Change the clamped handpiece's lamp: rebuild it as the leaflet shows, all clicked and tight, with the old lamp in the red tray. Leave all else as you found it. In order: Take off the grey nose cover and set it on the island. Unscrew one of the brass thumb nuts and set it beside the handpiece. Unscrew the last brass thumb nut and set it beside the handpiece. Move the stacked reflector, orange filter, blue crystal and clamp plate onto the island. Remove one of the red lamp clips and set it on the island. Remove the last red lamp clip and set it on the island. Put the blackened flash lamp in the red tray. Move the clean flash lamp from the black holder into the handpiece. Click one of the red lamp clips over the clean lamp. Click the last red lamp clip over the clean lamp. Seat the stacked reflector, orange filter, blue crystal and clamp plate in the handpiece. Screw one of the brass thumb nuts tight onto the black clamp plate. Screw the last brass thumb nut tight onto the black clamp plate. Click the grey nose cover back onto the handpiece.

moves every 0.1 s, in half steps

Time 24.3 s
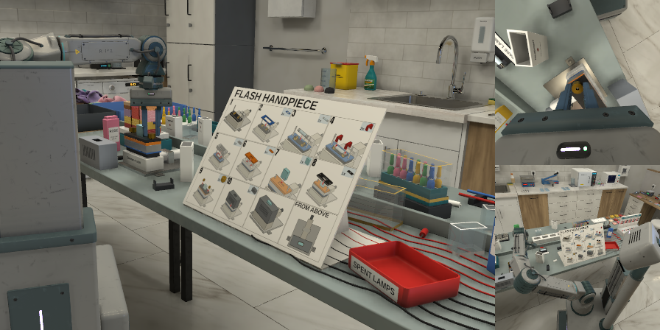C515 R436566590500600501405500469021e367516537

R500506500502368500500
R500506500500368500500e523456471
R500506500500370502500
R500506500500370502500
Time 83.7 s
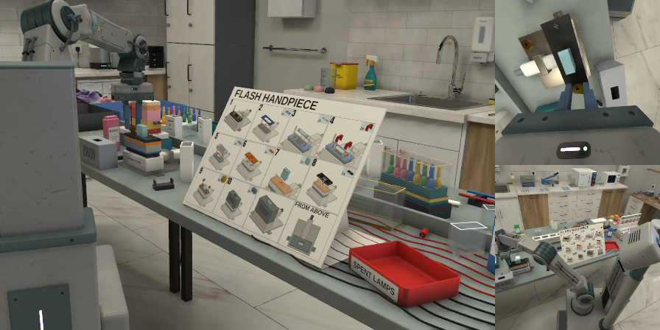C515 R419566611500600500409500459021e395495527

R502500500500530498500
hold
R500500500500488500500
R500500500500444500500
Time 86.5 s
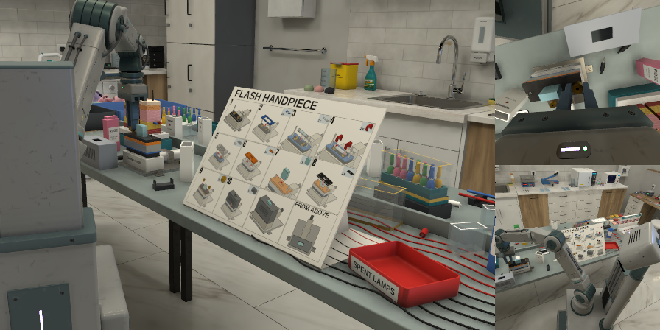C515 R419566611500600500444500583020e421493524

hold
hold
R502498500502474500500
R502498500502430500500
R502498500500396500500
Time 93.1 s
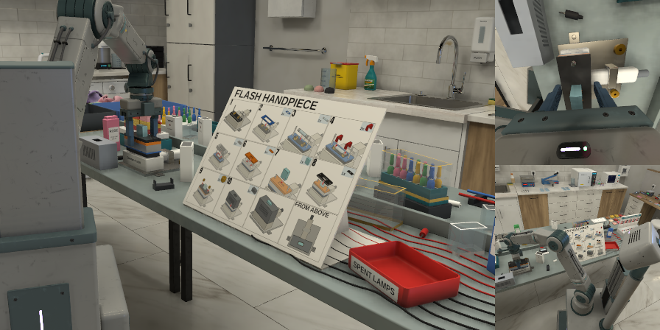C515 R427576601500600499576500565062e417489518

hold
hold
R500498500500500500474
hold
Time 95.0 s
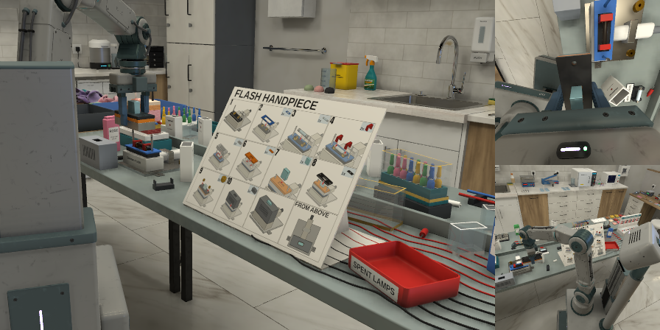C515 R429557569500600500576500565048e411476487

R501608470
R502618494
R500608500
R500590500
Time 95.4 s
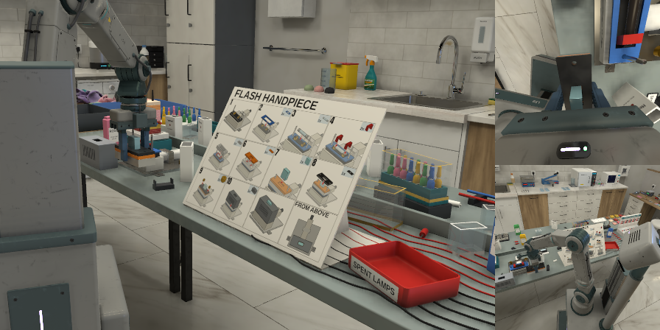C515 R429580567500600499576501565048e412477491

R500576500
R500558500
R500540500
R500520500
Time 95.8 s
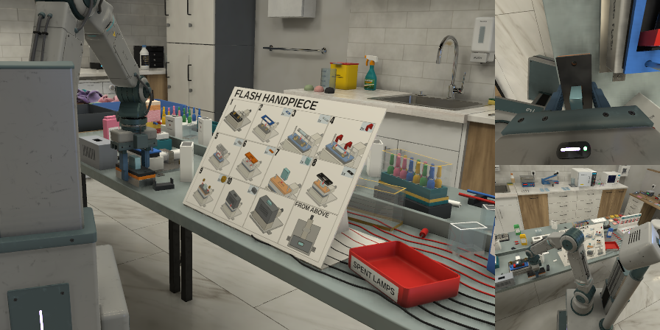C515 R429591567500600499576501565048e414480498

hold
hold
hold
R500500500500500500514
hold
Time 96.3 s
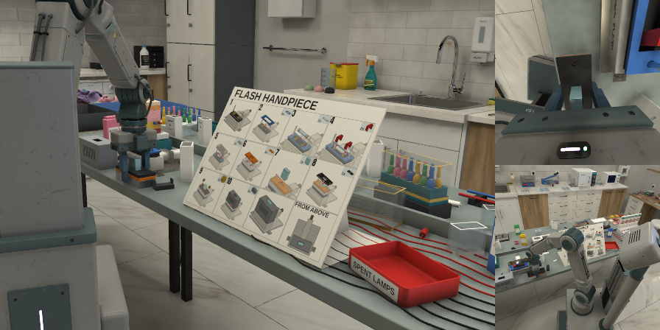C515 R429592567500600499576500565061e414480499

hold
hold
R500496498
R500474500
R500448500
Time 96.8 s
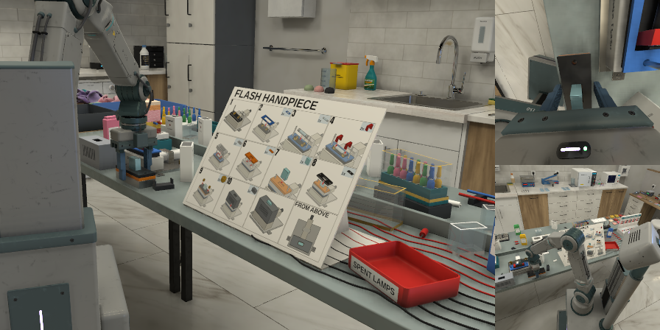C515 R429589567500600499576500565062e414479498

R500414500
R500392500
R500378506
R501382520500500500500
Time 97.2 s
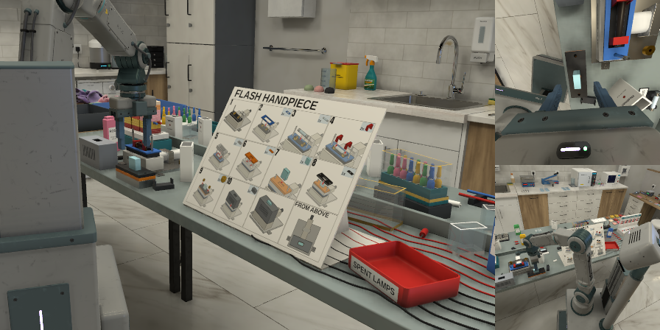C515 R429567568500600500576500565062e411477488

R506410558
R511448596500500500475
R513488616
R513514610
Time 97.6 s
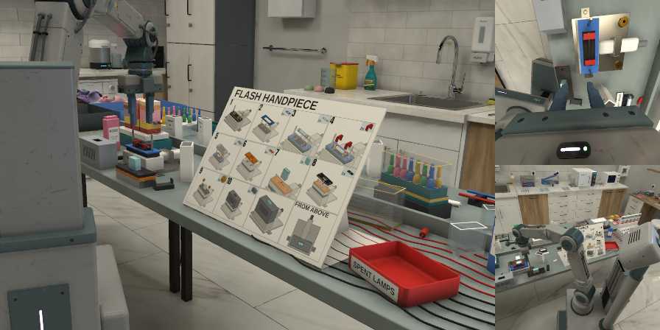C515 R431558586500600500576500565037e414480499

R510538580
R507556550e520526553
R503558522
R502546508
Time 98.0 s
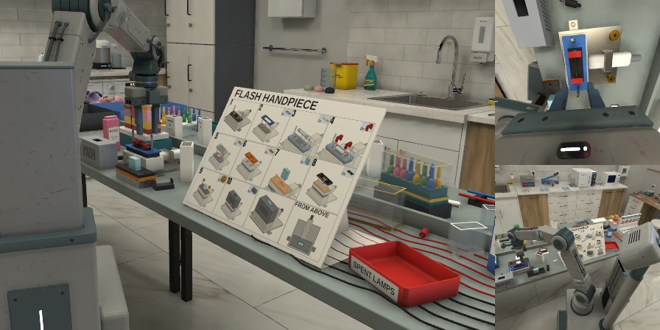C515 R432568595500600499576500565037e417485511

R500526502
hold
hold
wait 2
R500516498
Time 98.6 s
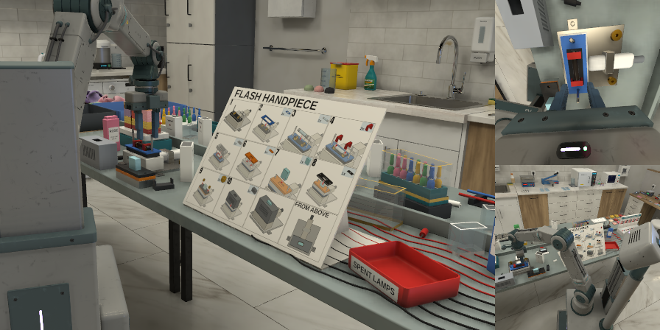C515 R432570595500600500576500565037e417486512

R498530498
R498534500
R498526500
R500516500
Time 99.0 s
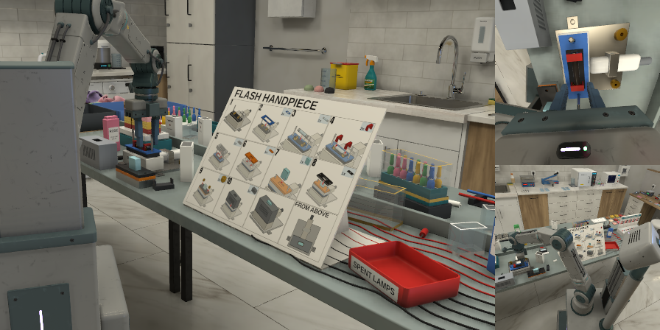C515 R432575595500600500576500565037e418486513

hold
hold
R500498500500500500476
hold
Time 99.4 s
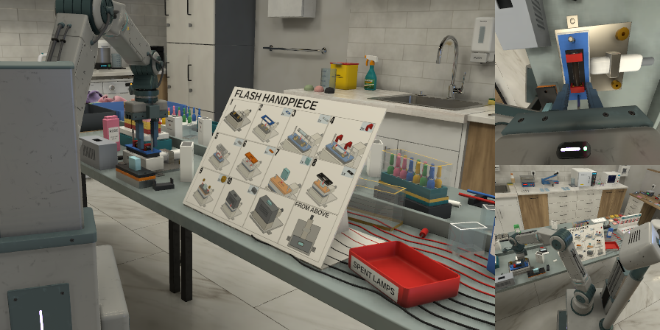C515 R432576595500600500576500565025e418487514

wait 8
R500492500
R500486500
R500480500
R500480500
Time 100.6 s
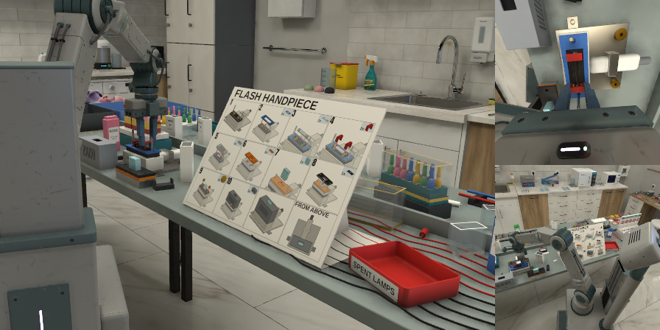C515 R432574595500600500576500565025e418486513

R500468502
R502446500
R514420502
R534410507
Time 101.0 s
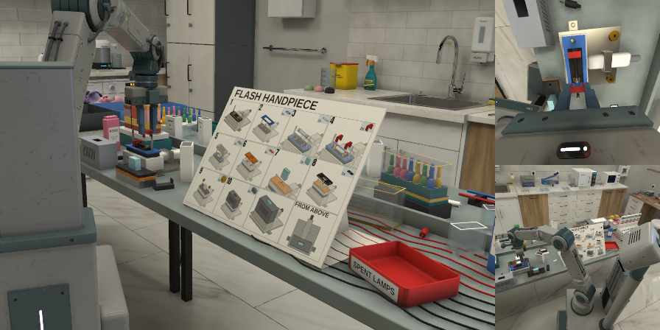C515 R433564595500600500576500565025e417485511

R571432516
R603466523
R623492528
R627500528
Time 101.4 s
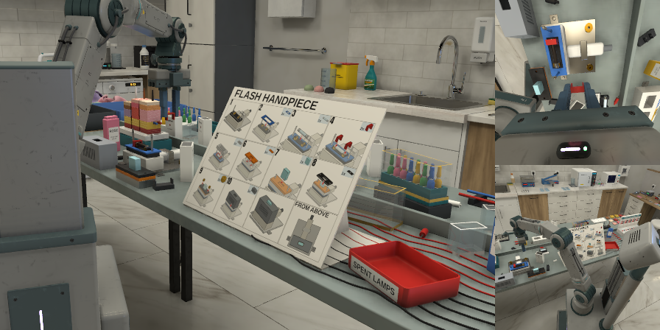C515 R451554599500600499576500565025e424489516

R625508528
R617520527
R587558519
R552594510
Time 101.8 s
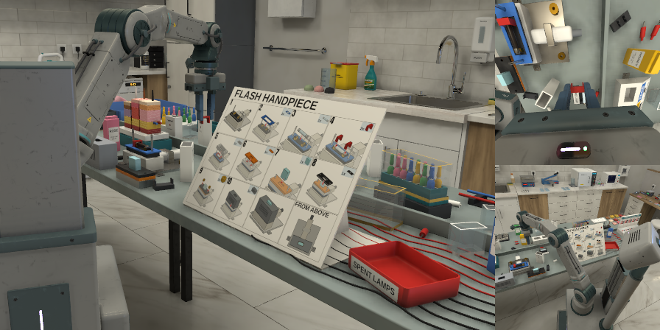C515 R474559604500600499576500565025e435498525

R520612505
R506610502
R500596500
R498580500
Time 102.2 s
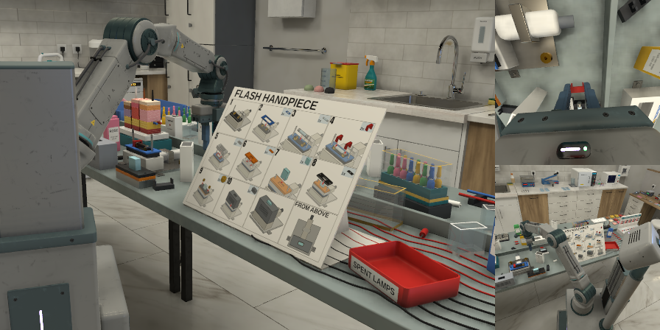C515 R477581605500600499576500565025e438502529

R498560500
R498544500
R500522500
R500508500
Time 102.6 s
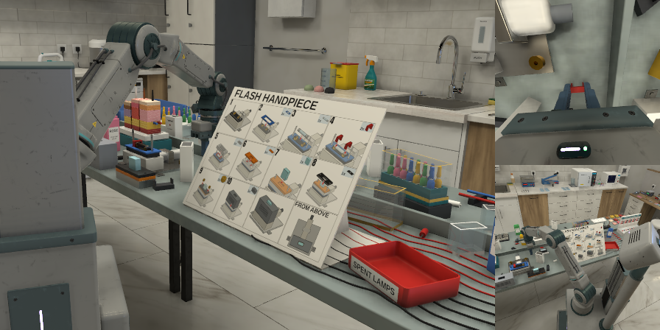C515 R476590605500600500576500565025e438504530

hold
hold
R500500500500500502512
hold
R500500500500500500500
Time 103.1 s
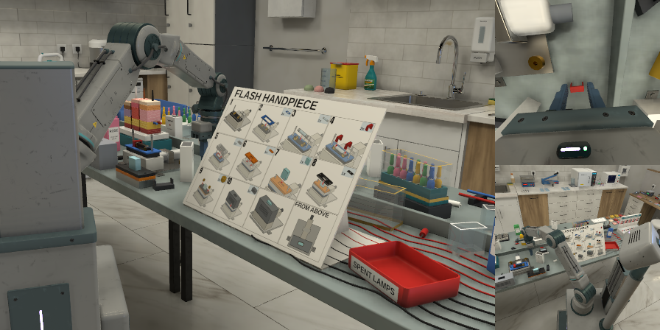C515 R476591605500600500576500565037e439504531

hold
R500486500
R500462498
R500430498
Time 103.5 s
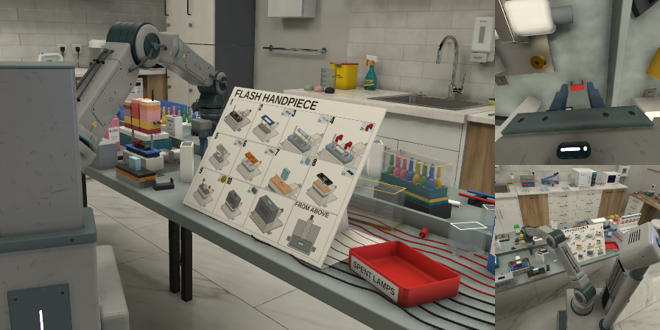C515 R476588605500600500576500565037e438503530

R500402500
R496386500
R488380500
R460396501
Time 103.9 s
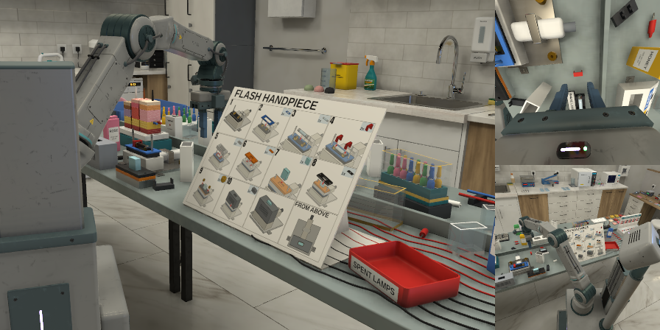C515 R476566605500600500576500565037e436500526

R420432502
R386468501
R372490502
R372498502
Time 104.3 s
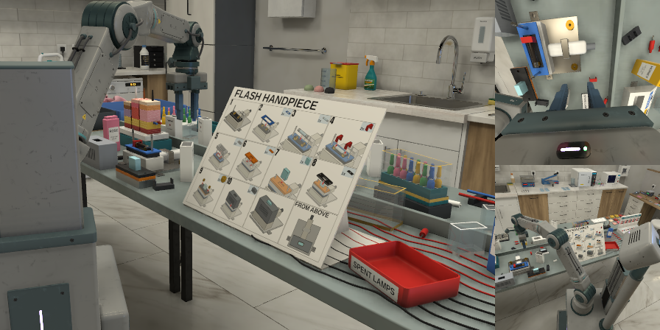C515 R459557605500600500576500565037e427493522

R372500504
R376504502
R386512501
R410530501
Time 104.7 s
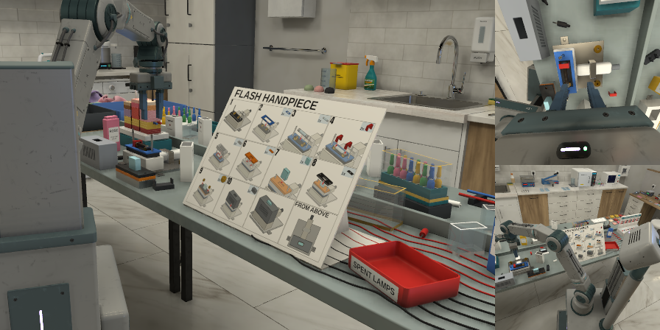C515 R431558606500600500576500565037e417490519

R440548502
R470556501
R490550500
R498532500
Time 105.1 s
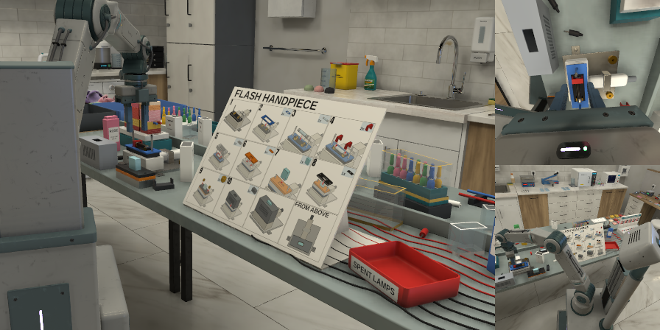C515 R423568606500600500576500565037e414490520

R500516500
R500504500
hold
hold
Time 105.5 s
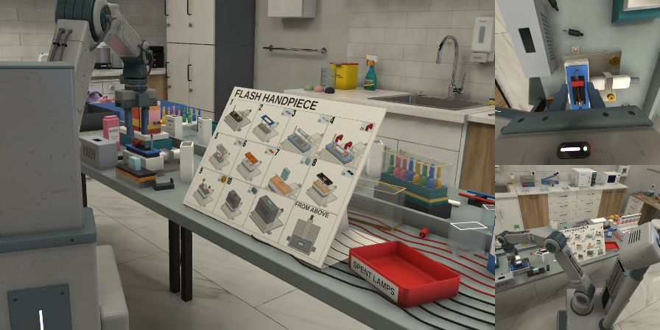C515 R423570606500600500576500565037e415490521

R500514500
R500530500
R500536500
R500528500
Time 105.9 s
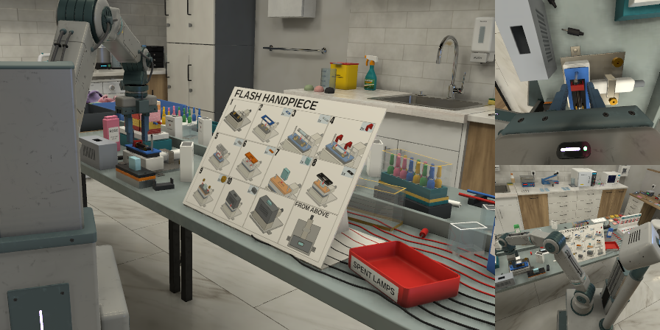C515 R423575606500600500576500565037e415491522

R500514500
hold
hold
R500500500500500500476
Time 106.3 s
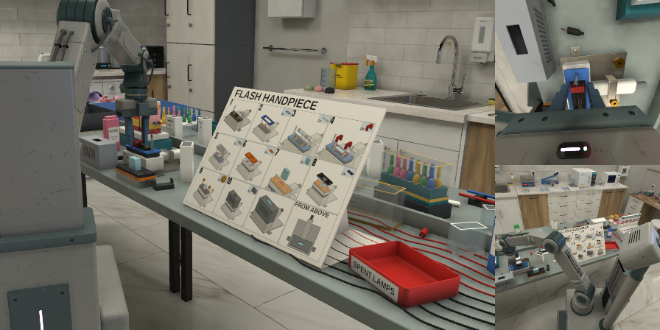C515 R423576606500600500576500565037e415491522

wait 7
R500502500
hold
hold
R500496500
R500490500
R500484500
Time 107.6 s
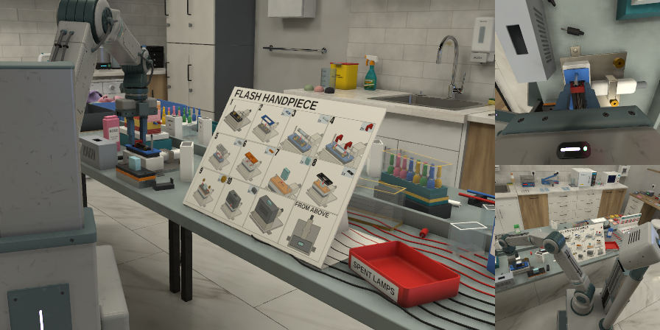C515 R423576606500600500576500565025e415491522

R500476500
R500466500
R504446500
R516418502
